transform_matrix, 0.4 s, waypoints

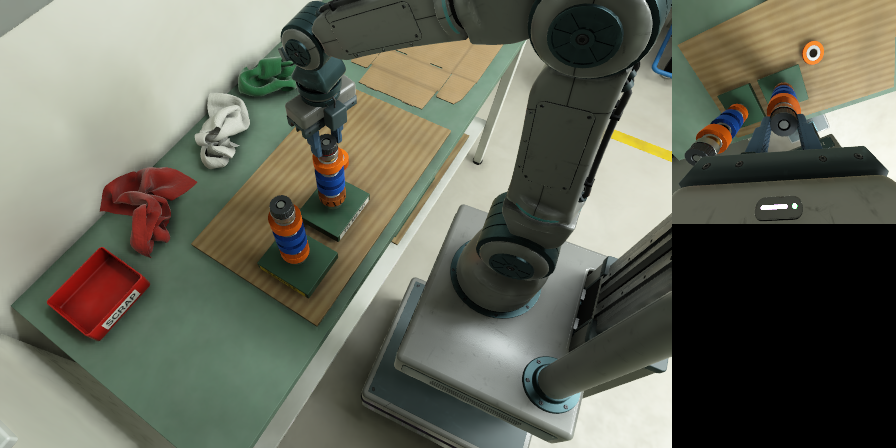R 421 -40 1063, 0 0 -100, -38 -92 0, 37. Base. Camera 142 404 1693, 26 -42 -87, -89 -44 -6
matrix: 0.924 -0.383 -0.004 0.421 -0.383 -0.924 -0.001 -0.040 -0.004 0.003 -1.000 1.063; gripper: 0.037
base: 0.000 0.000 0.000

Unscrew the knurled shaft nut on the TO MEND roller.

matrix: 0.921 -0.390 -0.004 0.422 -0.390 -0.921 -0.001 -0.040 -0.004 0.003 -1.000 1.063; gripper: 0.050
